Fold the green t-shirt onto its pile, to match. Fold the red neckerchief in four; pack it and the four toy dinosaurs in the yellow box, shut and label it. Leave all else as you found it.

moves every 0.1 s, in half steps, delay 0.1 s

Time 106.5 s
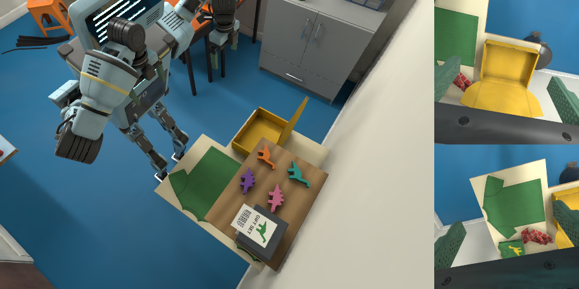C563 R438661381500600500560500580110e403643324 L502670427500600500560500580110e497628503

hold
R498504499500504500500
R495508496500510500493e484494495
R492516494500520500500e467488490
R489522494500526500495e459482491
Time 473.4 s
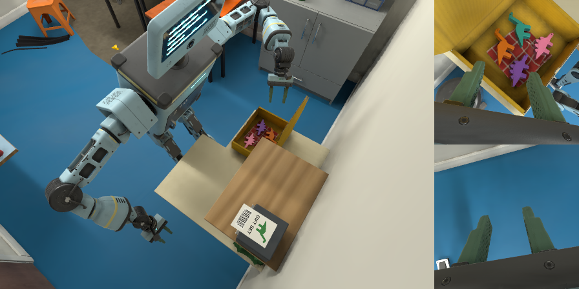C563 R430807284538589474443500418040e364695306 L567746434491580441401499514054e543693537

R528434484495494494500 L553470516488518503500
R528434484495494494497 L552472515486518502500
R529434485495494494500 L551474512486518502500
R529436485496494495500 L550474511485520503495
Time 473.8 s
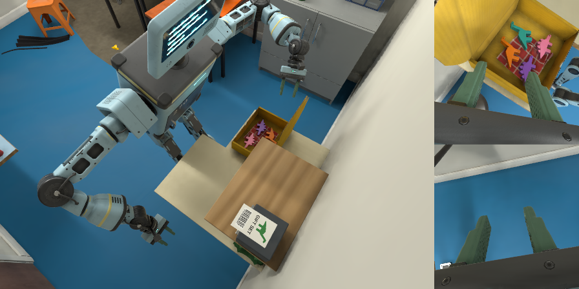C563 R436792280544586472447500415039e361689308 L579739437481573435404499527050e545694536

R533438490498494496500 L551476509484522505500
R536438495498492496500 L555476507482522507497
R540436501496492495500 L555478505481522508500
R539440502496492495503 L554480502481522508496
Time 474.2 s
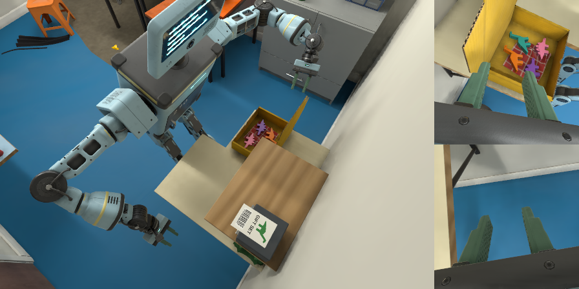C563 R444778279548584473451500413039e360684309 L590734439467563430409499543042e551699527

R533450503498494496500 L552486498483522509500
R525466504500496497495 L549490492483520509500
R514482501 L537496491487516507500
L525498491492512507500
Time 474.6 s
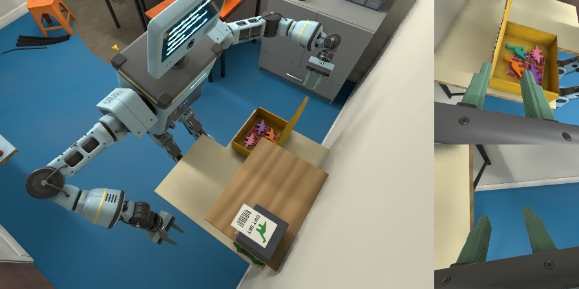C563 R450769279551582474455500411037e360682310 L601731439451550428417500556038e560705512

L512498494496506505500
L504500498499502502503
hold
L500502500501500498495
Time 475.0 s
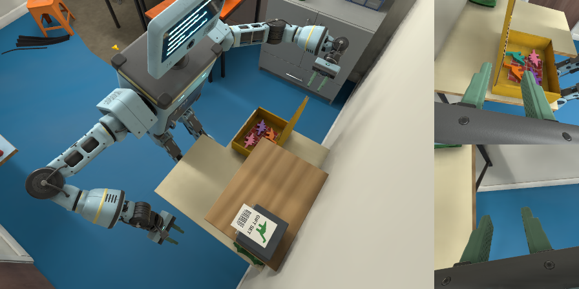C563 R451769279551582474455500411037e360682310 L603731438447547429420500560041e562706508

hold
hold
hold
R502500501
R511500499500498497500
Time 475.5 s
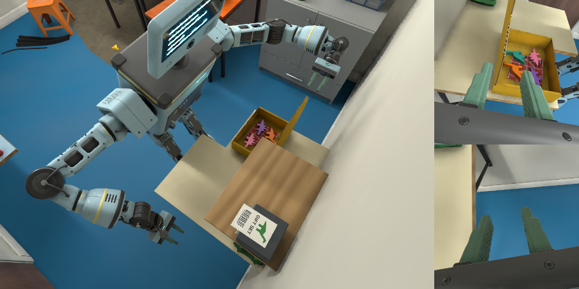C563 R451769279551582474455500411037e360682310 L603731438447547430420500560036e562706508

R526498495497496490500
R543496490495494484500
R561494489494492478500
R579490490495490471500
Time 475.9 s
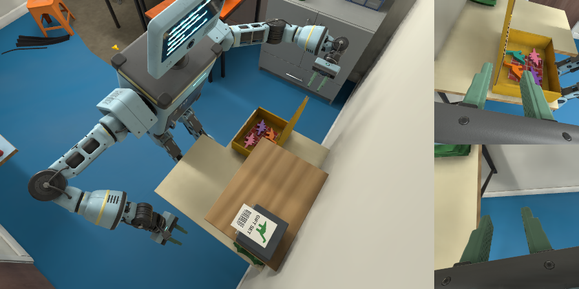C563 R458768278559576474458502409037e362687307 L603731438447547430420500560036e562706508

R592486496496486466500
R604482503495482464500
R614476513495478461500e546560477
R620472528496474459500e557558476
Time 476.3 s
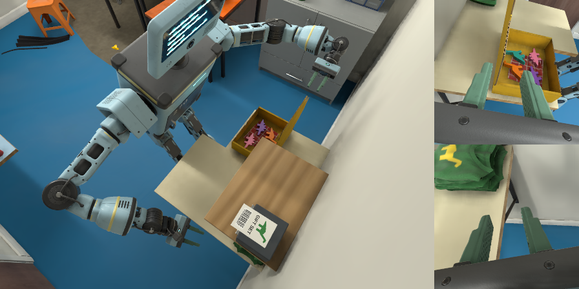C563 R479765278579558480471508405037e370700303 L603731438447547430420500560036e562706508

R622468544496468459500
R620470560497462462500
R615470577497458465500e581558484
R607474591499454469500e583558491
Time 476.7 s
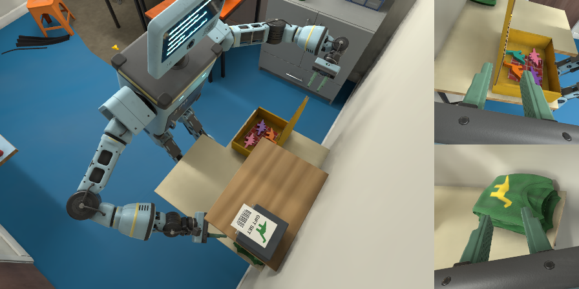C563 R506759289595532502499510401037e386712298 L603731438447547430420500560036e562706508

R593484602500450474500e588552495
R582486609499448479500e590542499 L500500500
R567492613497450485500e587534502
R554498610495450491500e585526505
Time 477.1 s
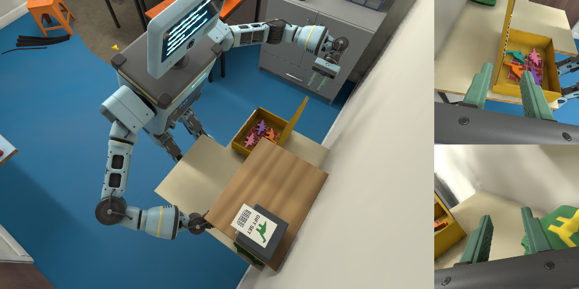C563 R525755312591514539538507408037e406722298 L603731438447547430420500560036e562706508

R541506603492452497500e582520508
R532508593493456499500e575514510
R523512581492462501500e567510512
R516512568492468504500e557508511
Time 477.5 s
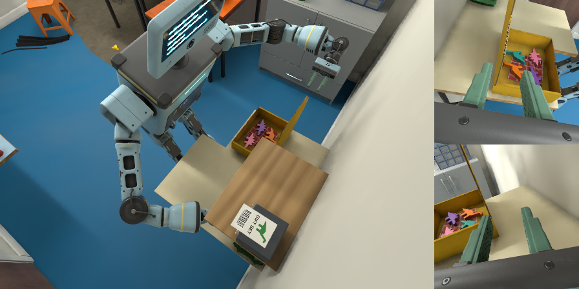C563 R534757336571515569570501428037e422725300 L603731438447547430420500560036e562706508

R511510554492474504500e545504510
R506510538495482504500e534502509
R503508522496488502500e521500506
R501502511e510500503
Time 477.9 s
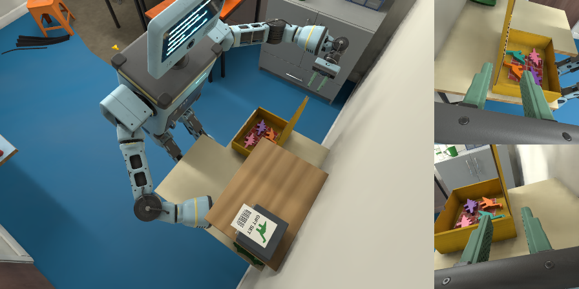C563 R536759344560520578579500439037e430726302 L603731438447547430420500560036e562706508

R500500503499498502500
R500500500
hold
hold
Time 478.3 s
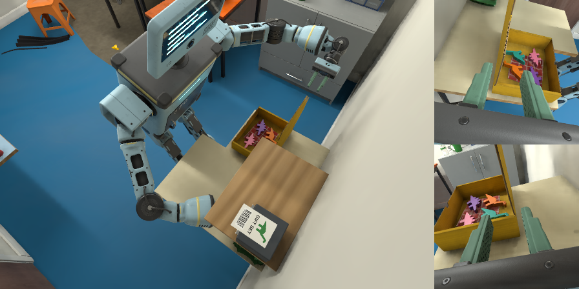C563 R536759345558521579580500440037e431726302 L603731438447547430420500560036e562706508

R506498505500500500503 L496506495501498498503
R515498509500498500495 L493512487502498497496
R525496517 L488520480505498496500
R528496522500498500500 L484526475508496496500
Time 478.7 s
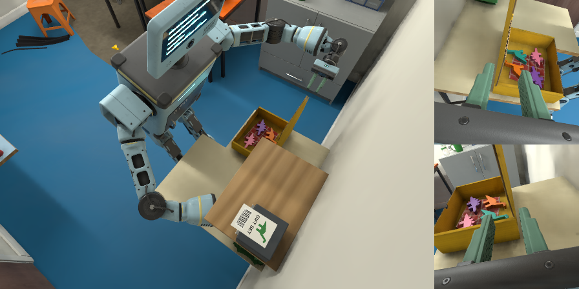C563 R540759348557521579581500441032e434726303 L601734434449550430419500559032e561706509

R528496526500498500500 L481528472508496493497
R525496530500498500495 L481526472506498495495
R524496531 L481526472505500496500e499500502
R524498531 L481524470504500498500
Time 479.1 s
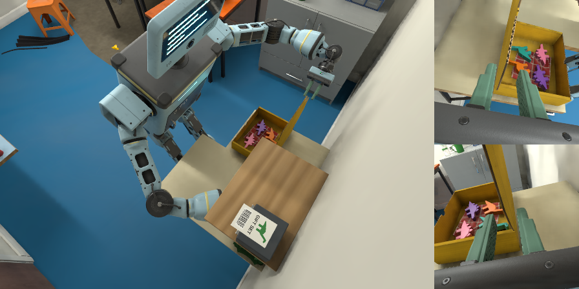C563 R546758354556521580582500442027e440726306 L597740428452556432418500558027e560707510

R524498531 L481524470
R523498533500500500497 L479524471501500498497
R519498528 L483518479502500497500
R512498520 L488512486
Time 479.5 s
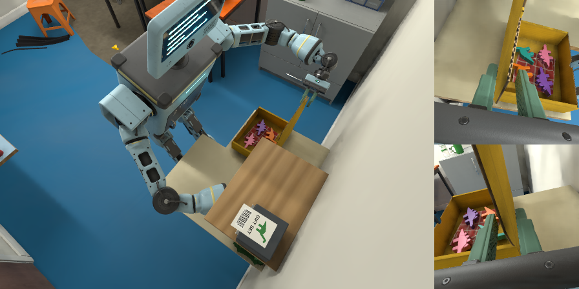C563 R550757360556521580582500443024e445727308 L593744423453557433418500558024e560709510

R505500509 L493506492
L498502496
hold
R500500500500500500490 L500500500500500500490
